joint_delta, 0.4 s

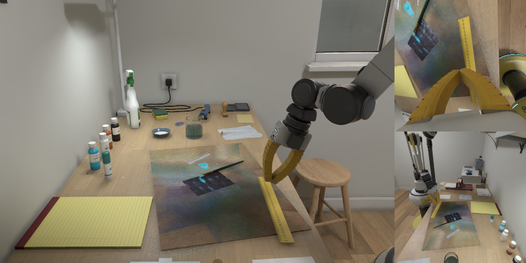R joints 10 12 147 14 78 -147, 453 -11 839, 25 20 -95, -66 -68 -31, 0. Torso joints 12. Camera 44 673 1287, 66 -65 -36, -70 -71 -1

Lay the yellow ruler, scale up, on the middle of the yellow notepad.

R502587579505518505501
